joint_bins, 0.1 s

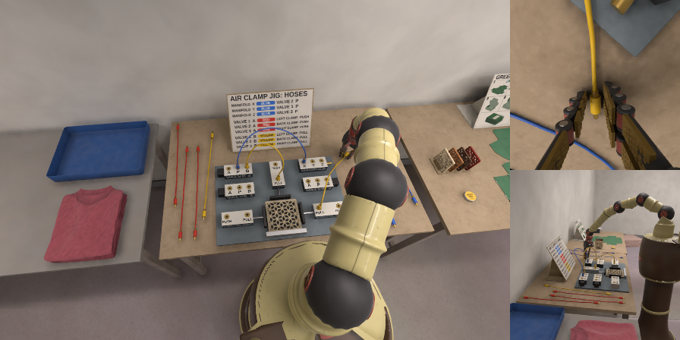R joints 40 66 34 38 -4 35 23, 611 -505 23, 7 -12 -99, 87 49 1, 24. Torso joints 432. Base. Camera 44 166 1108, 49 -14 -86, -29 -96 0

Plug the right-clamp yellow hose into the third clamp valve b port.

128 128 128 128 128 128 128 0 128 128 128 128
